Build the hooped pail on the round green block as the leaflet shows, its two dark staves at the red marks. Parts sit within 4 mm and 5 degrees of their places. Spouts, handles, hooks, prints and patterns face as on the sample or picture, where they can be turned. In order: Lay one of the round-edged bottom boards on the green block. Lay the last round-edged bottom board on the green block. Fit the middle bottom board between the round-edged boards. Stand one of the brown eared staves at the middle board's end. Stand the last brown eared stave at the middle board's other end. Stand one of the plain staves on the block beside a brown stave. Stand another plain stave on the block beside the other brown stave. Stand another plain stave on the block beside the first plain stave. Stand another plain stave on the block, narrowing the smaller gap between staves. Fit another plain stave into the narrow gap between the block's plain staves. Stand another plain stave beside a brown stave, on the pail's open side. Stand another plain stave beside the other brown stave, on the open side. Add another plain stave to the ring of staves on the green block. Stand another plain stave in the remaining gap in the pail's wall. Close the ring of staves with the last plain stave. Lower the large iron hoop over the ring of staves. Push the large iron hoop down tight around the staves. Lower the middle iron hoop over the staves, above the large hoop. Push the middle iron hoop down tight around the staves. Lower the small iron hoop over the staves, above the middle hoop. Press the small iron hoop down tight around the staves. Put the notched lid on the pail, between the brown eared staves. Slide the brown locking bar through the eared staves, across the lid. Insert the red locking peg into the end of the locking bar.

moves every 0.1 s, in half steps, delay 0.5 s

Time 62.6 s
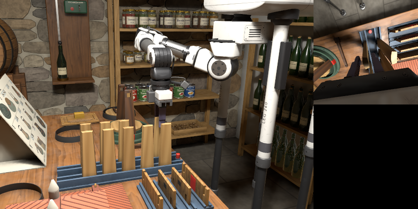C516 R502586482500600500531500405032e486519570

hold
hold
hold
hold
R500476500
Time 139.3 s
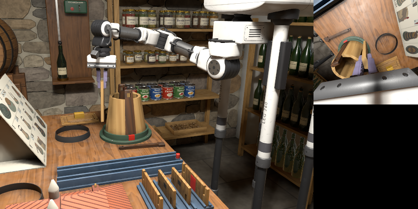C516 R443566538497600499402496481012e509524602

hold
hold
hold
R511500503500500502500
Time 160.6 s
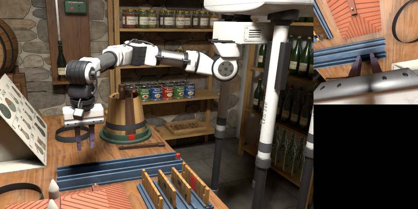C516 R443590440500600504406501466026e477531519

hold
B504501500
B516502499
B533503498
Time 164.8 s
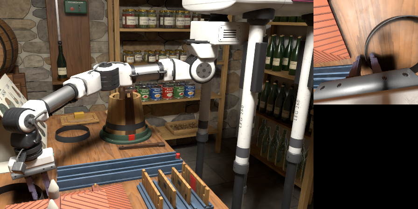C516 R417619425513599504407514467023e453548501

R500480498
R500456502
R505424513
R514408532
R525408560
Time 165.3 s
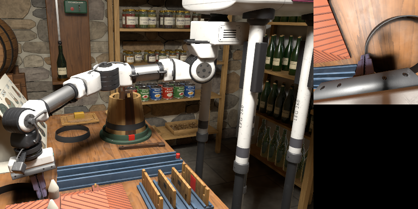C516 R417619425513599504407514467002e453548501

R535420584
R541432601
R544436607
R547440608
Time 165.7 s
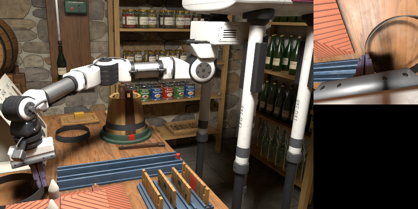C516 R419606427513599504407513467002e451541506

R546440606
R544440607
R544438607
R545438608500498498500
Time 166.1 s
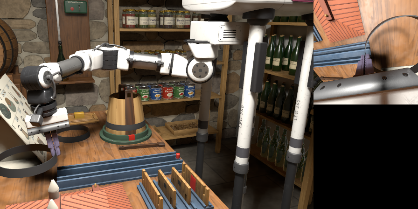C516 R426591446512599504406513467002e451531529

R544438607
R544438607
R544438607
R545438608
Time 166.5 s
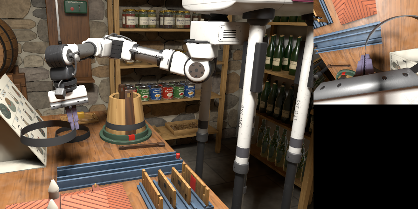C516 R436579468512599504407513467002e456524551

R544440607
R540446595
R534454580
R522478556
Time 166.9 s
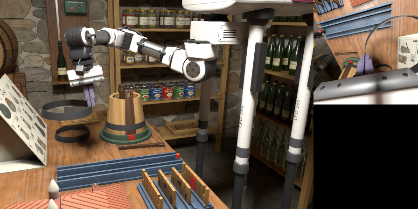C516 R445567489512599504407513466002e468518572

R512500534e533494527
R505510513
R501504504
hold
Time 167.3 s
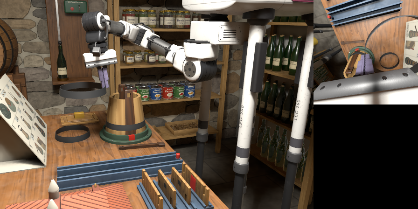C516 R453556509512599505407513466002e482515587

hold
B497498500
B489492500
B478483500
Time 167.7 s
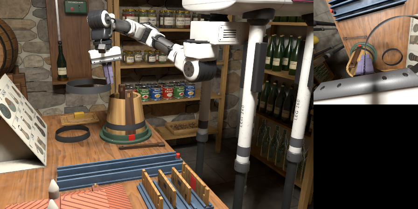C516 R455556513513599505407514466002e486514591

B466474500
B457467499
B451463499
B449461499
B449461500
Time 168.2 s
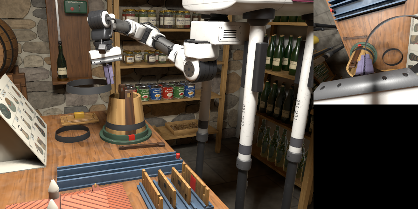C516 R456557515513599505407514466002e489514594

B453464500
B460469500
B470477500
B481485500
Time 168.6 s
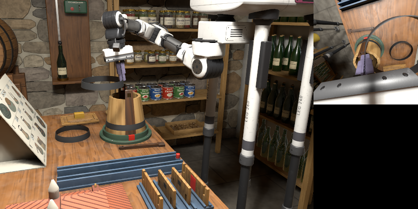C516 R469556534513599505407514466002e502515614

B492494500
hold
hold
hold
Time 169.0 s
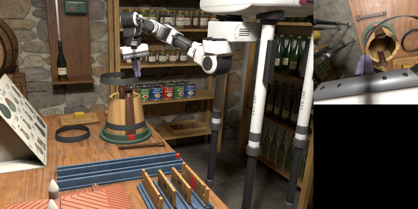C516 R482556554513599505407514466002e514515632

hold
hold
hold
hold
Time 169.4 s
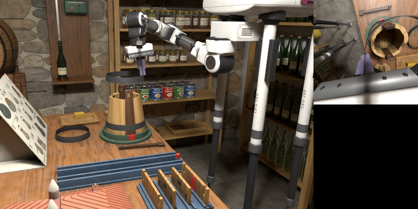C516 R484556557513599505407514466002e515515634

R501508498
R503516497
R503520497
R500516500
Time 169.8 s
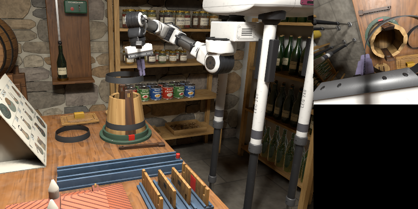C516 R484556557513599505407514466002e515514634

R500508500500500502500
hold
hold
hold
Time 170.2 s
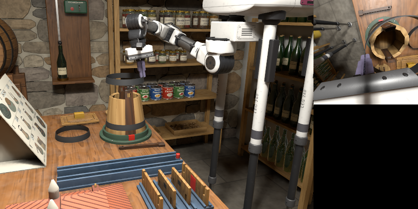C516 R484559557513599505407514466002e515516635

hold
R500524500499500502500
R500550498499500504500
R500566498498500507500
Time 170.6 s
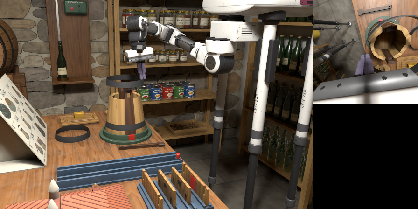C516 R484560557512599505407513466002e515516635

R498564499498500507500
R500550500
R500536502
R500518500
R500506500500500500520
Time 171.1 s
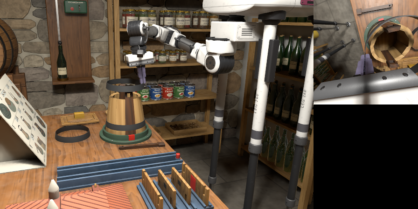C516 R484568556510599504407511466002e515520636

hold
hold
hold
hold
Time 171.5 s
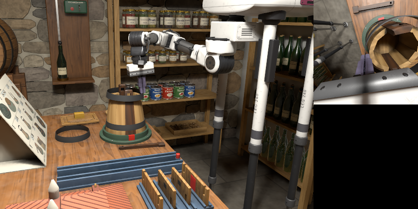C516 R484577557509600504406509466002e515524637

hold
hold
hold
R500476500500506502500
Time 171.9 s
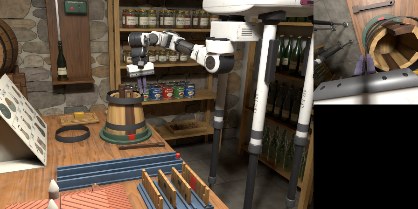C516 R484576557509600504406509466021e515524637

R498450500500516502478
R487424499503544503500
R473416498503572503500
R452432495505590503500
R433460496505596503500
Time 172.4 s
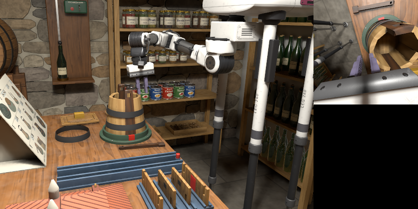C516 R484575557508600504406509467022e515523637

R416488494505598503500e474478467
R408506494505598503500e463498466
R405522492505596503500e460502464
R408530494505596503500e454518464
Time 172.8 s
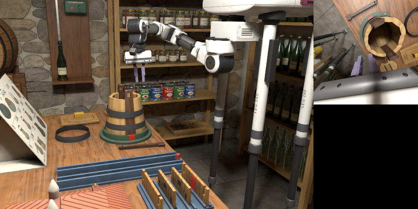C516 R479560556507600502401507510003e517511634

R418542493505594503500e458528471
R431556496505590503500e465526476
R450568498505580503500
R467572498503570503500
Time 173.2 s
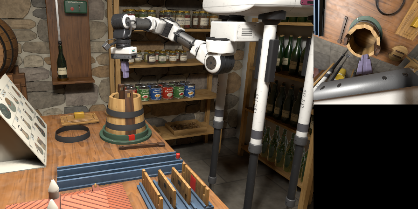C516 R461560555507600501430504571000e511508627

R483572498502556501500
R492568500500544502500
R500558498500526502500
R506546499
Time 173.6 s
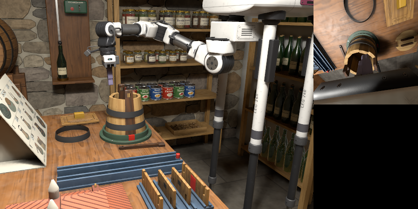C516 R447570554506600500485501599000e503513622

R504534499500502500500
R500526500
R498520500
R498518500
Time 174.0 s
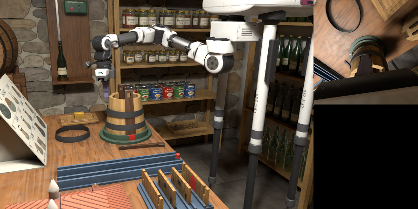C516 R444583553505600499517500599000e501517621

R499524502
R497526503
R499524502
R499524502
